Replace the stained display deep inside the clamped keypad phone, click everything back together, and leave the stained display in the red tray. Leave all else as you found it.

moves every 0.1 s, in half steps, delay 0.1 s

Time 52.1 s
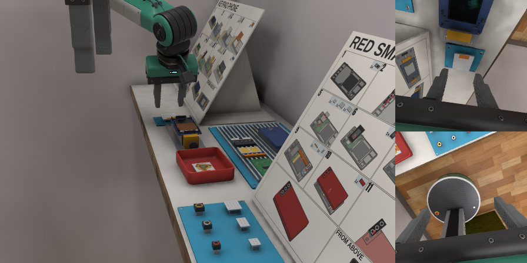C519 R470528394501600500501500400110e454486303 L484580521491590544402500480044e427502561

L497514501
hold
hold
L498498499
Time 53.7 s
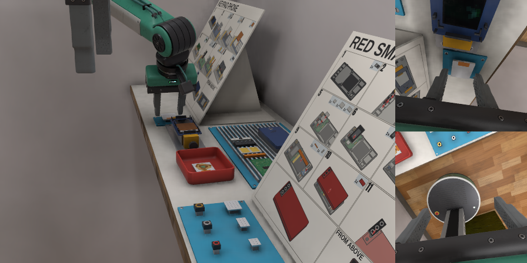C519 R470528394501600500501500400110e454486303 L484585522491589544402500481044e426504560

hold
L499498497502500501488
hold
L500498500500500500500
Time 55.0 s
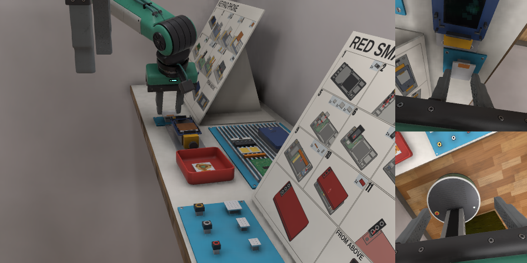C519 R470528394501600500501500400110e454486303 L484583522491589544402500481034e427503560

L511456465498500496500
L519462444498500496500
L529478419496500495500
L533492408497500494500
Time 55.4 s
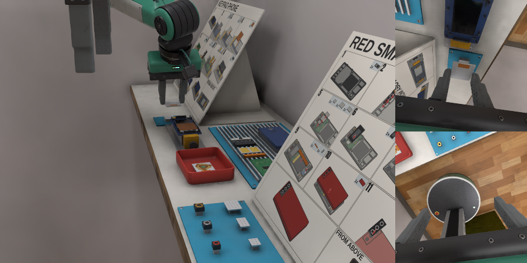C519 R469528394501600500501500400110e454486303 L487575513493590543402502481034e429503559

L529504415497500494500
L522510434
L510516464
L503518488499500497500
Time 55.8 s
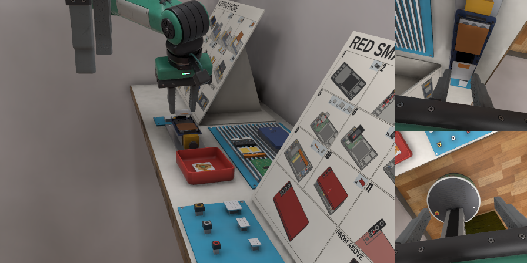C519 R470528394501600500501500400110e454486303 L493576497496591541402504481034e436509547

L498512499
L497504501498500499500
hold
hold
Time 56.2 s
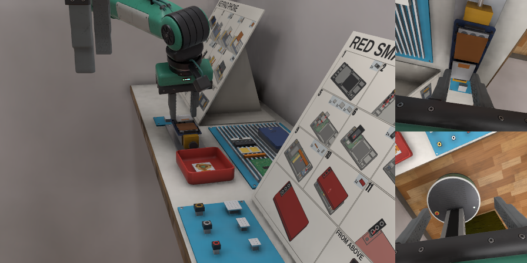C519 R470528394501600500501500400110e454486303 L493578497497591540402505480034e437511546

L498502499
L498504499
L498506499
L497504501
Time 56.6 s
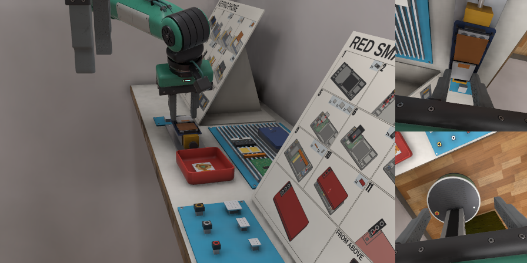C519 R470528394501600500501500400110e454486303 L493579497497591540402505480034e437511546

hold
L495500501
L495500501502500501500
L494500503502500504500
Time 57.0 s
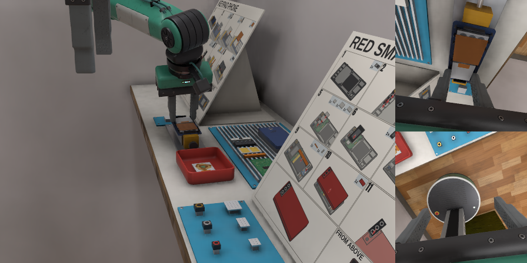C519 R470528394501600500501500400110e454486303 L493580497497591540402505481034e436511545

L496500502503500506500
L497500501505500507500
L497502501505500507500
L498502499503500506500
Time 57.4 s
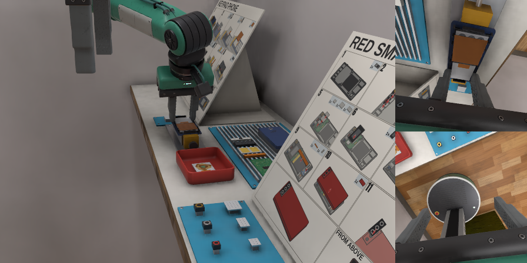C519 R470528394501600500501500400110e454486303 L493580497493590543402502481034e438511544

hold
L498500499500500500510
hold
L500500500500500500500
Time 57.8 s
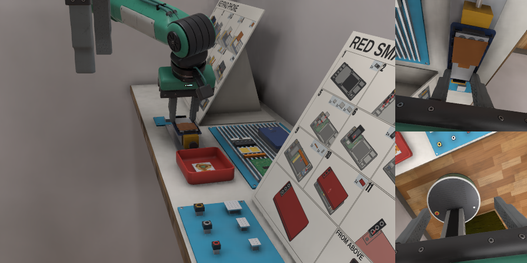C519 R470528394501600500501500400110e454486303 L493580497491589544402500481034e439512543

hold
hold
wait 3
L498490499
L498482499
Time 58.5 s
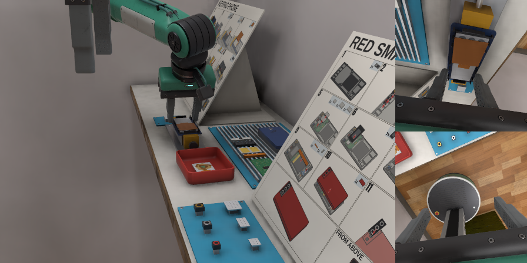C519 R470528394501600500501500400110e454486303 L493580497491589544402500481044e439512543

L499476497
L501474491500500500503
L503480471500498500500
L505488456
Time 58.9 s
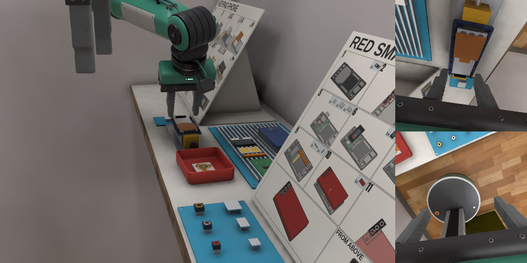C519 R470528394501600500501500400110e454486303 L493576496491589544402500481047e439511543

L508498451
L506506457
L502512473501498498500
L500512488
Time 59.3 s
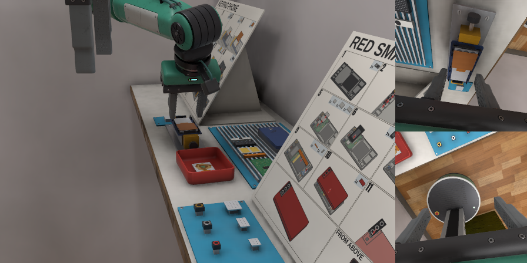C519 R470528394501600500501500400110e454486303 L495576487490589544402500480047e443513536

L498506499500500500500
hold
hold
L500500500
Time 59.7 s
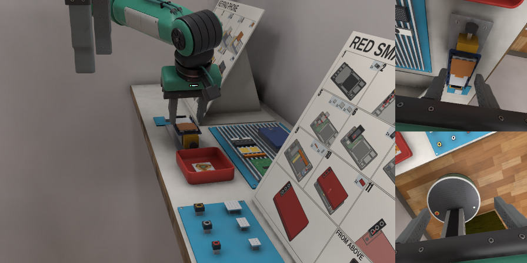C519 R470528394501600500501500400110e454486303 L495577486490589544402500479047e443514534

hold
hold
L497502501
L497506501
L497510501
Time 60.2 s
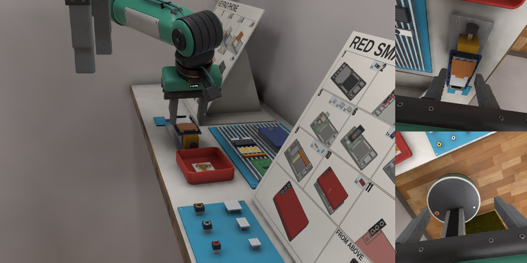C519 R470528394501600500501500400110e454486303 L495578486490589544402500479047e443514534

L498508499
L498504499
hold
hold
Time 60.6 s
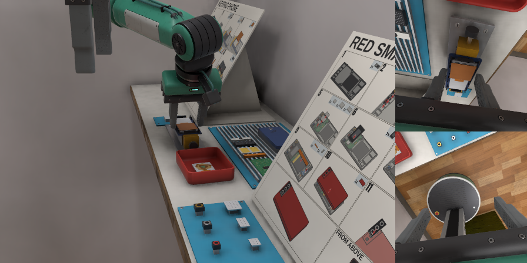C519 R470528394501600500501500400110e454486303 L495580485491589544402500479047e443514534

L497500501500500500489
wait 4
L499498502500500500497
hold
hold
L498498499
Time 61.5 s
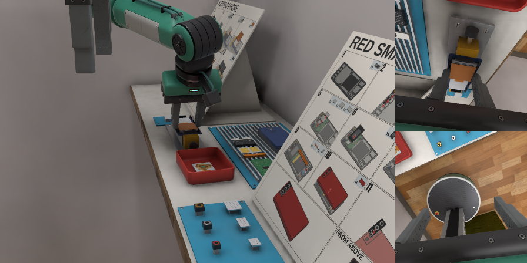C519 R470528394501600500501500400110e454486303 L495580486490589544402500479038e443514534

L498496499
L498490499
L497484501
L498480503
L499480506
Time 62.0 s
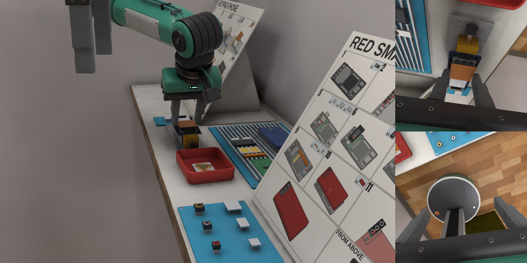C519 R470528394501600500501500400110e454486303 L495578485490589544402500479038e443514534

L496482523500500496500
L491486539501502494500
L490496550501502494500
L490506550501502494500
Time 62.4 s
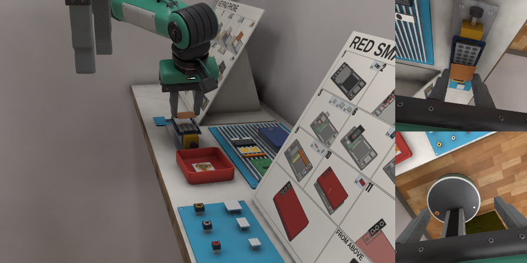C519 R470528394501600500501500400110e454486303 L494575491493589545402503480038e441512539

L491514534
L495516516
L499510502
hold
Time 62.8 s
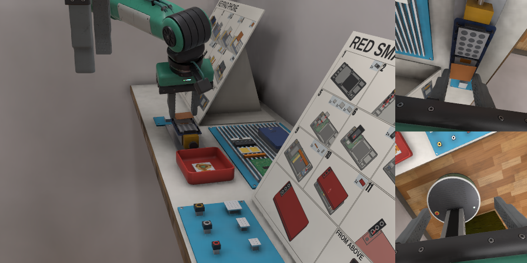C519 R470528394501600500501500400110e454486303 L493578497495589545402505481038e438511544

L498498499
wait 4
L497500501
hold
hold
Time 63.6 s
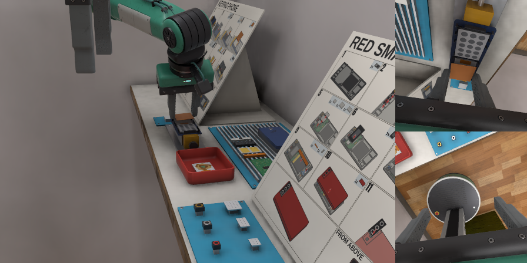C519 R470528394501600500501500400110e454486303 L493578497495589545402505481038e438511544

hold
L499500502
L500502500
L498504499
L498504499
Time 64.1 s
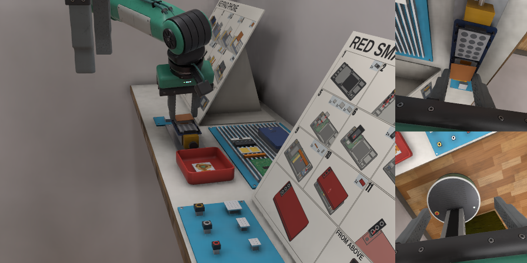C519 R470528394501600500501500400110e454486303 L493579497495589545402505481038e438511544

L497502501
L496500500
L494500499
hold
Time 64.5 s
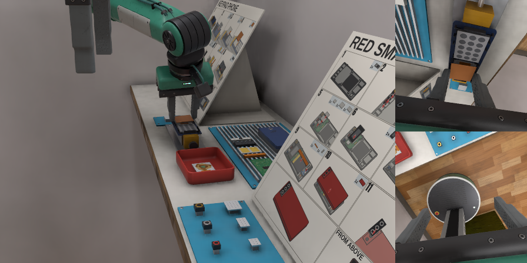C519 R470528394501600500501500400110e454486303 L493579497495589545402505481038e438512544

L496502500498500503500
L497502501499500506500
L497504501499500506500
L498504499500500504500
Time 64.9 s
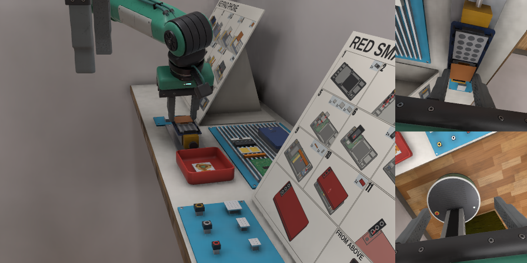C519 R470528394501600500501500400110e454486303 L493580497493589545402502481038e438512543

L498502499
L500498500499500502509
hold
hold
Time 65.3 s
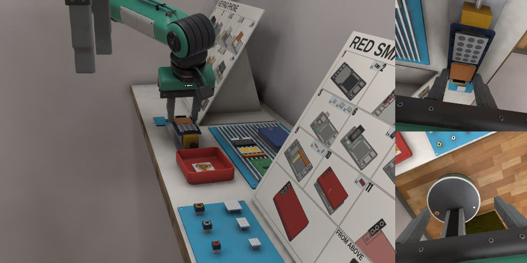C519 R470528394501600500501500400110e454486303 L493580497491589544402500481047e438512543

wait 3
L498488499
L498478499
L505474491498500499500
L514476480497500498500
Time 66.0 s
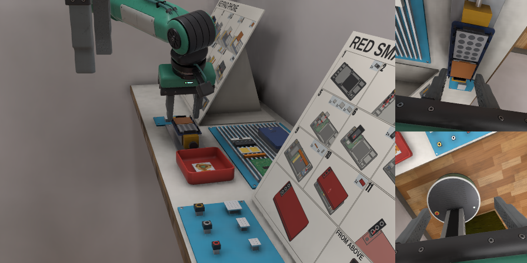C519 R470528394501600500501500400110e454486303 L493578497491589544402500481047e439511543

L528480456490500497500
L543488435485500498500
L555494418481500496500
L560498413480500495500
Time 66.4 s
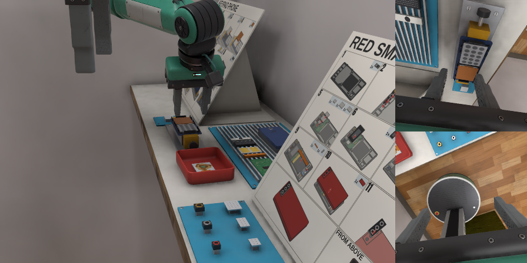C519 R470528394501600500501500400110e454486303 L498574489493592538402500481047e443512538

L560500410480500495500
L561498408480500495500
L560498410478500494500e543496435
L561500411478500494500
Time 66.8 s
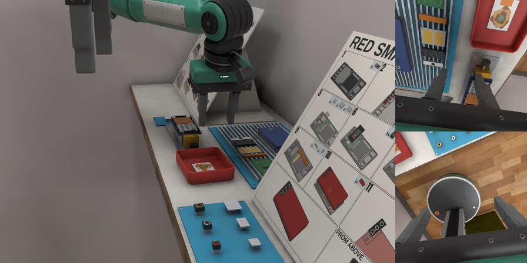C519 R470528394501600500501500400110e454486303 L511574470495597525402500480047e451513525

L561500411478500494500
L560502410480500495500
L555510418480500495500
L547520428481500496500
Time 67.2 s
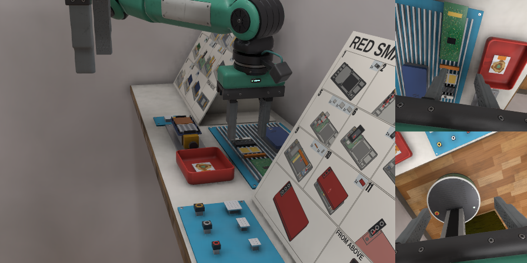C519 R470528394501600500501500400110e454486303 L524575451498599510402500480047e459512510

L534532450488500497500
L520540470493500496500
L507540488
L501528498
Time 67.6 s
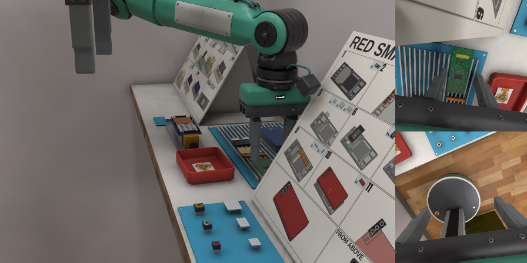C519 R470529394501600500501500400110e454486303 L532581439499600501402499480047e462511499

L499514502498500499500
hold
hold
hold
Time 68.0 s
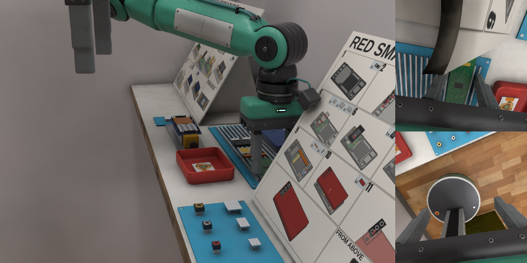C519 R470528394501600500501500400110e454486303 L533585438500600500402500480047e462511497

hold
L497500501
L497504501
L499506502
L498504503
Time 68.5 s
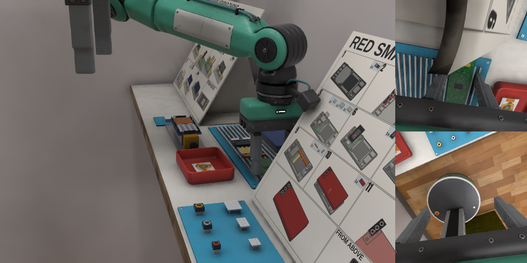C519 R470528394501600500501500400110e454486303 L533586438500600500402500480047e462511497

hold
L496500502500500500489
hold
hold
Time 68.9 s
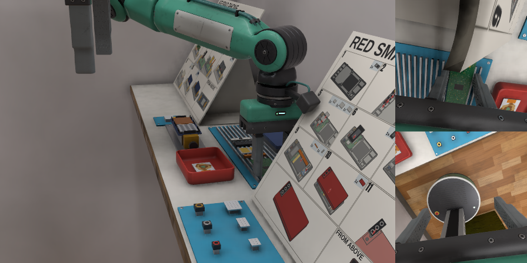C519 R470528394501600500501500400110e454486303 L533587439500600500402500480038e462511496

hold
hold
L499498502500500500497
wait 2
L497490501
L497482501
L498470503
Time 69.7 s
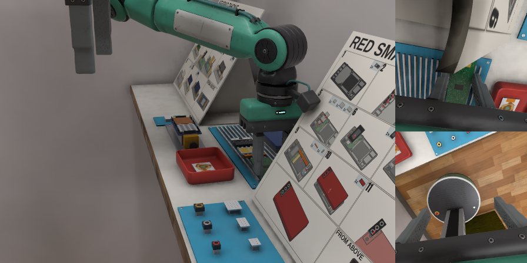C519 R470529394501600500501500400110e454486303 L533586438500600500402500480038e462511496

L493462508
L483456520
L470456536498500499500
L454466559499500497500
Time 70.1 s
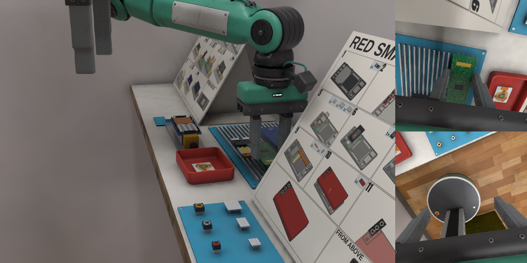C519 R470529393501600500501500400110e454486303 L531578441500600500402500480038e461511501

L438480578499500497500
L428492588499500497500
L426498591
L426500591499500497500
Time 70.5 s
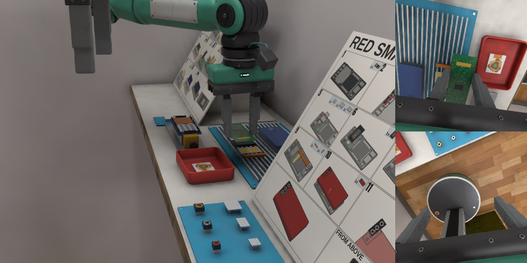C519 R470528394501600500501500400110e454486303 L518574457503600499402503480038e451515520

L427500589
L425500588499502497500
L430502584
L440506574
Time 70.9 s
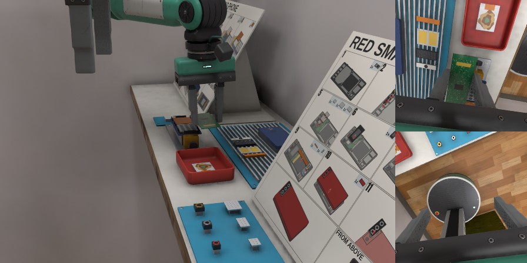C519 R470528394501600500501500400110e454486303 L503574475505600498402505481038e437515540

L452510558498500499500
L471514534
L487516514
L496510502502500501500
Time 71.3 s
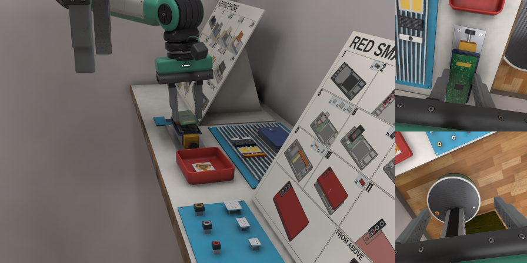C519 R469528394501600500501500400110e454486303 L495577486506600497402505481038e426511552

hold
L498498499
hold
hold
L500502500
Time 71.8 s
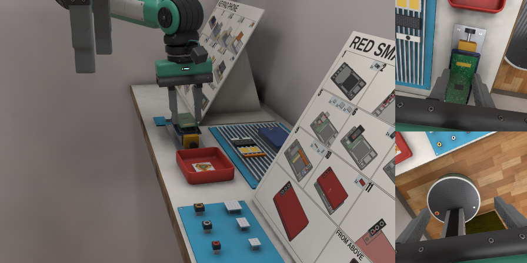C519 R470528394501600500501500400110e454486303 L495578486505600498402505481038e426512552

L500504500
L498504499
L497504501
L496502502
